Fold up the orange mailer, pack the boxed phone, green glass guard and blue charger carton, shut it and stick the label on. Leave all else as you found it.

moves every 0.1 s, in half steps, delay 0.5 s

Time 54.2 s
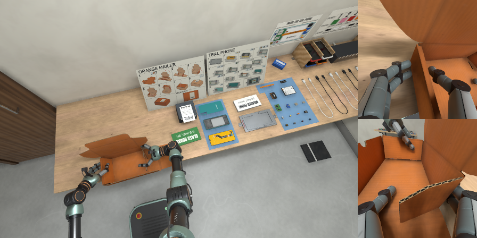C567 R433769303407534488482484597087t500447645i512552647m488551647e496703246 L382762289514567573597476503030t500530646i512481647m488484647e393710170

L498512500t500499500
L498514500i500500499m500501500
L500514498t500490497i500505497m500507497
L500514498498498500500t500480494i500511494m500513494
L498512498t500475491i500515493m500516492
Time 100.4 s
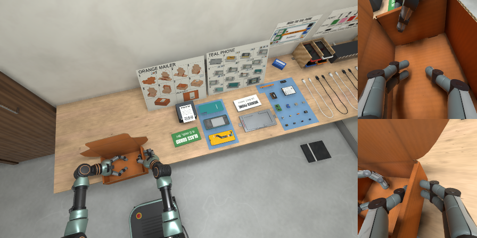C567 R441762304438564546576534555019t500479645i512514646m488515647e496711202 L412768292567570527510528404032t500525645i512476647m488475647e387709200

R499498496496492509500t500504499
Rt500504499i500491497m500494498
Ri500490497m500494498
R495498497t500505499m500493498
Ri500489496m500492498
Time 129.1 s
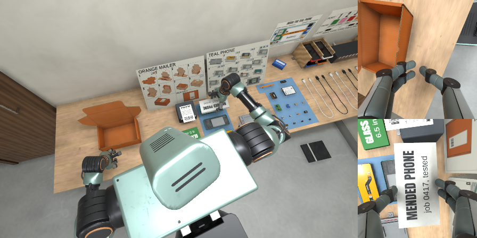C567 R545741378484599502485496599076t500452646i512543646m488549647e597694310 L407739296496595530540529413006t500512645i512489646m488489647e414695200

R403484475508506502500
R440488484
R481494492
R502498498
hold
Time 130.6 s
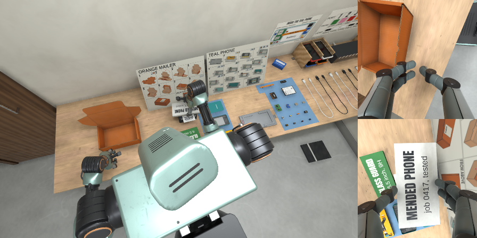C567 R507736370483598509493490599076t500452646i512543646m488549647e547711299 L406739295496595530540529413006t500512645i512489646m488489647e413695199

B500520506
B500531509
B499540511
B499550514
B499555516
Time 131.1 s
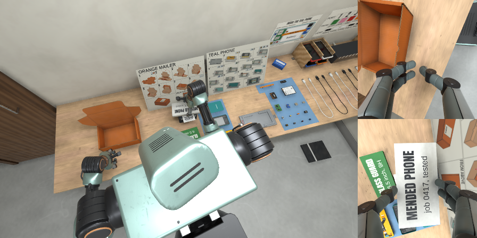C567 R506736370483598508493490599076t500452646i512543646m488549647e545711298 L406738295496595530541529413006t500512645i512489646m488489647e412695198

B499561518
B498563518
R502498498 B498566519
B499566519
B499566519
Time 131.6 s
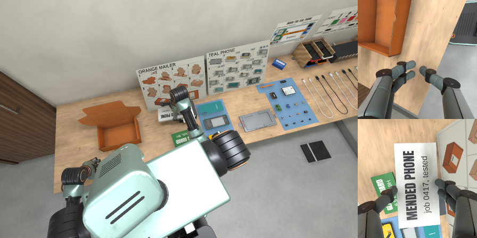C567 R479736359483598507488490599076t500452646i512543646m488549647e521711290 L382739280494595530545529415006t500512645i512489646m488489647e393695184

B498562518
B498557517
B499549515
B500541512
B500534510
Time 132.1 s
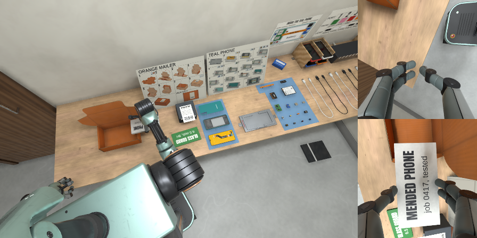C567 R438736341482598506481490598076t500452646i512543646m488549647e486711275 L347739255493595530551529419006t500512645i512489646m488489647e366695160

B499523507
B499513504
hold
hold
hold
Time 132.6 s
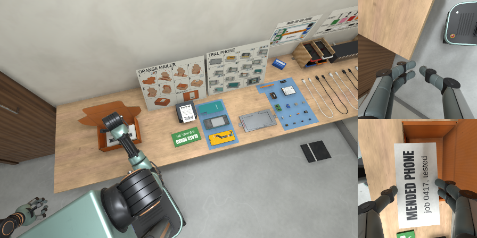C567 R410736325482598506476490596076t500452646i512543646m488549647e462711263 L324739235491595529555529422006t500512645i512489646m488489647e348696142

hold
hold
hold
hold
hold
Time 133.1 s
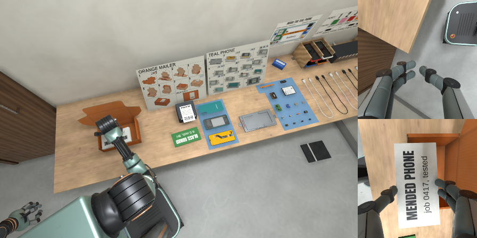C567 R407736324482598505475490596076t500452646i512543646m488549647e459711261 L322738232491595529556529422006t500512645i512489646m488489647e346696139

hold
R487510536496500499500
R472526568492500498500
R477544565492500498500
R489558545
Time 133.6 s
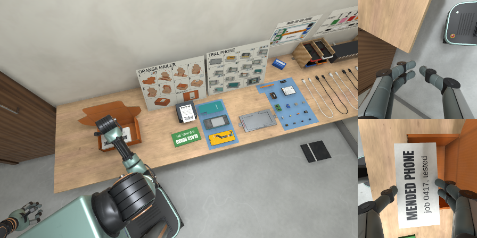C567 R407736323482598505475490596076t500452646i512543646m488549647e458711261 L321739232491595529556529422006t500512645i512489646m488489647e345695139

R499566524500500500500
R504566511
R505560503
R504558501
R502552500
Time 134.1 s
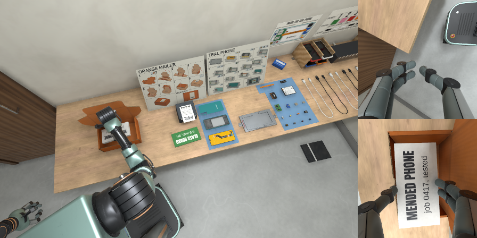C567 R402746337483599500475496597076t500452646i512543646m488549647e456707273 L321739233491595529556529422006t500512645i512489646m488489647e345695139

R502546500
R502532498
R503518496i500488500m500478498
R503514495t500523496i500487499m500477498
R503514496t500520497i500489499m500478498
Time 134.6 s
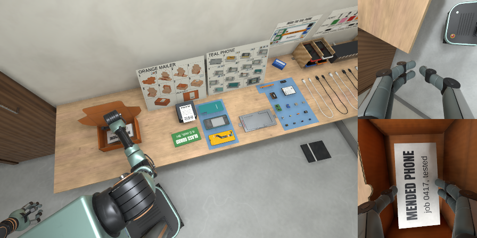C567 R402763338484599500475496597076t500452646i512543646m488549647e456708272 L321739232491595529556529422006t500512645i512489646m488489647e345695139

Rt500519497i500490499m500479498
Rt500517498i500493500m500480499
Rt500512499i500497500m500485499
R502514498t500504500i500499500m500495500
Rt500499500i500501500m500501500
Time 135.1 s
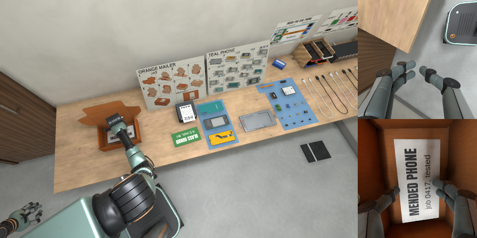C567 R402766339482598503475493597067t500457645i512536646m488546646e456708272 L321739232491595529555529422006t500512645i512489646m488489647e345695139

R502514500t500498500i500503500m500502500
R502510500t500498500i500505501m500504501
R502498500t500497500i500507501m500506501
R502482500t500489500i500521501m500516501
R504456503t500487500i500522501m500521501
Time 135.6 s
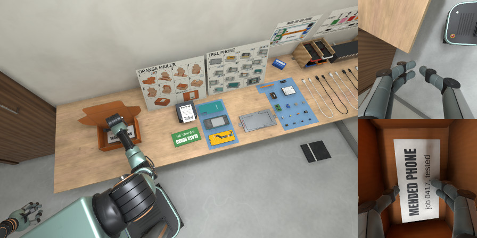C567 R402767339482598503475492597068t500455646i512535645m488546646e457708271 L321739232491595529556529422006t500512645i512489646m488489647e345695139

R504430499t500491500i500516500m500511500
R508414491498502500500i500506500m500501500
R514410489m500496500
R536418491499500496500m500496500
R560434498499500494500
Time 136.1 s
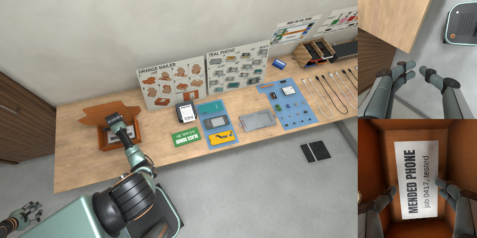C567 R402762339483599501475495597095t500444646i512553647m488559647e456708273 L321739232491595529556529422006t500512645i512489646m488489647e345695139

R585458505500500492500
R602480508498500487500
R606488509498500487500
R608490509500500488500
R607494507500500488500
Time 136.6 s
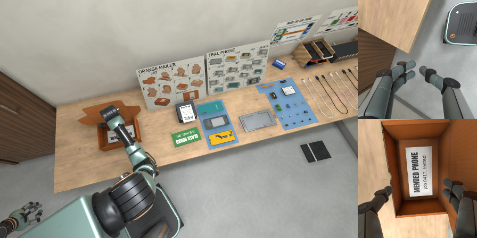C567 R409741338486599501476495597101t500441646i512559647m488559647e462707275 L321739232491595529556529422006t500512645i512489646m488489647e345695139

R604500502501500486500
R596508497503498486500
R589514493503498486500
R585518490503498486500
R586522486503498486500
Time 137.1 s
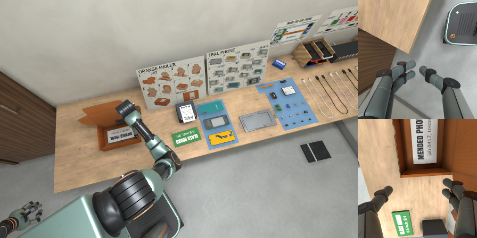C567 R438737340497600501475498597101t500441646i512559647m488559647e490701282 L321739232491595529556529422006t500512645i512489646m488489647e345695139

R586524486503498486500
R588524487503498486500
R588522487503498484500
R586522486503498484500
R584524486505498487500
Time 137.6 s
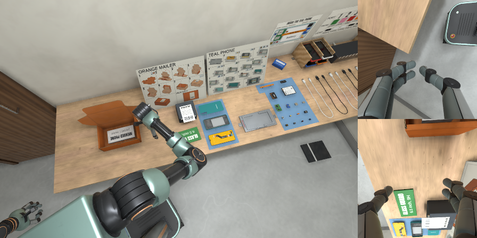C567 R464742338510599504474499596101t500441646i512559647m488559647e515687281 L321739232491595529556529422006t500512645i512489646m488489647e345695139

R587524485505498487500
R587522485503498486500
R580520487503498486500
R548512493
R515502497
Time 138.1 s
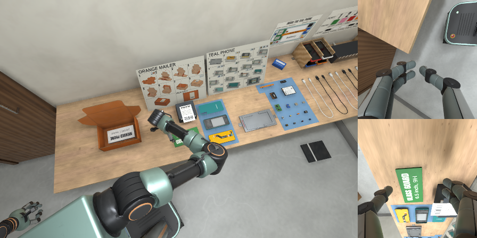C567 R488749335524597507472500596101t500441646i512559647m488559647e531666282 L321739232491595529556529422006t500512645i512489646m488489647e345695139

hold
hold
hold
hold
R498508500493500507500
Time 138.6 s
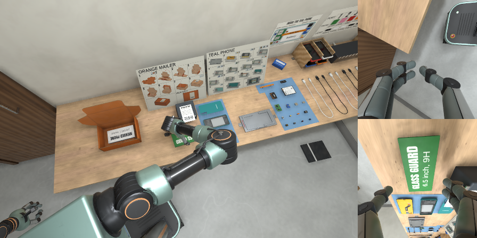C567 R504753333532594509470500595101t500441646i512559647m488559647e535649288 L321739232491595529556529422006t500512645i512489646m488489647e345695139

R493518503486500518500
R491520502486500528500
R493522505489502533500
R495532505496502532500
R495544503500500529500
R498544498502500519500
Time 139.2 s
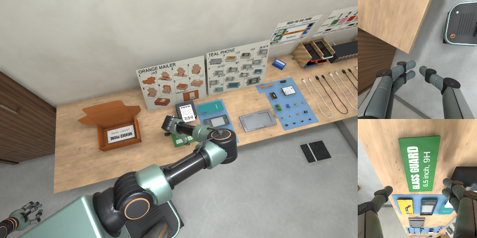C567 R503755333528596506470503595101t500441646i512559647m488559647e535651287 L321739232491595529556529422006t500512645i512489646m488489647e345695139

R501538496502500509500
R500530498
R498522498
R498512500
hold
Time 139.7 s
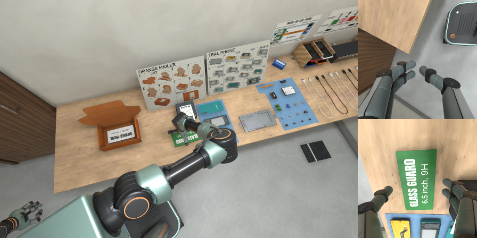C567 R501764334501600500470501595101t500441646i512559647m488559647e536655284 L321739232491595529556529422006t500512645i512489646m488489647e345695139

R500498498
hold
hold
hold
R500500500
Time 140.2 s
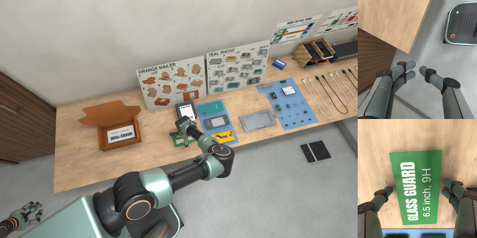C567 R501771334499600501470499595101t500440646i512559647m488559647e534665278 L321739232491595529556529422006t500512645i512489646m488489647e345695139

hold
R500500498
hold
hold
Rt500508500i500492500m500492500
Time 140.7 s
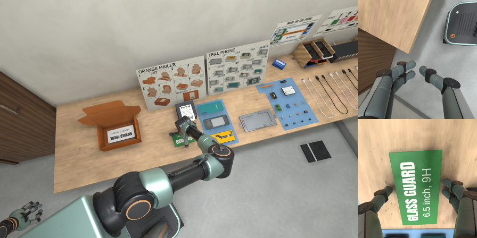C567 R501771334500600501470499595101t500440646i512559647m488559647e534665278 L321739232491595529556529422006t500512645i512489646m488489647e345695139

R500502498t500511500i500488500m500488500
Rt500511500i500488500m500488500
Rt500509500i500489500m500488500
Rt500498500i500498500m500498500
Rt500505501i500494500m500495500
R500504498t500512501i500490500m500491500
Rt500516501i500489501m500489501
R500502498t500519500i500485500m500485500
